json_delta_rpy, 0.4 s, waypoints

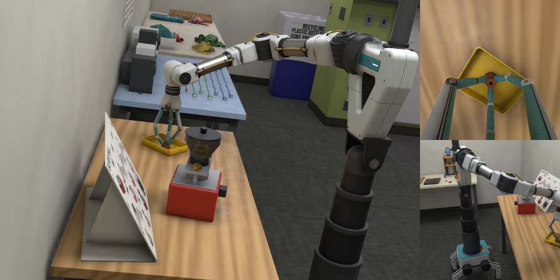R 530 -575 32, 0 0 -100, 66 -75 0, 18, tips 0 -13 198, 14 9 199, -14 10 199. Base. Camera 923 1397 772, -26 -91 -33, -96 23 14

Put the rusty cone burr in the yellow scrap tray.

{"arm": {"position": {"x": -0.1, "y": -0.1, "z": 0.3}, "grip": 0.15, "thumb": {"thumb_x": 0.0, "thumb_y": -4.2, "thumb_z": 0.4}, "index": {"index_x": 3.9, "index_y": 2.1, "index_z": 0.4}, "middle": {"middle_x": -3.9, "middle_y": 1.8, "middle_z": 0.4}}, "base": {"forward": 0.0, "left": -0.1, "turn_left": 0.0}}
